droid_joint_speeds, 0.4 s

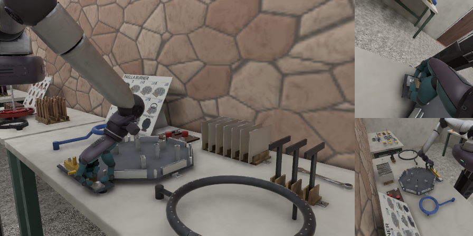R joints 76 90 43 96 97 -79 14, 254 -266 841, -1 0 -100, -100 -3 1, 9, tips 17 30 107, 18 65 108, 7 43 74, -10 40 66, -22 39 60. Torso joints 886. Base. Camera 157 -1024 1189, 41 89 -22, 91 -42 -2

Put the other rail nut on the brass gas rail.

[-0.01, -0.18, 0.09, 0.16, 0.08, -0.08, -0.02, 0.90, 0.000, 0.000, 0.000, 0.000, 0.000, 0.000, 0.000, 0.000, 0.000, 0.000, 0.000, 0.000, 0.000, 0.000, 0.000, 0.000, 0.000, 0.000, 0.000]
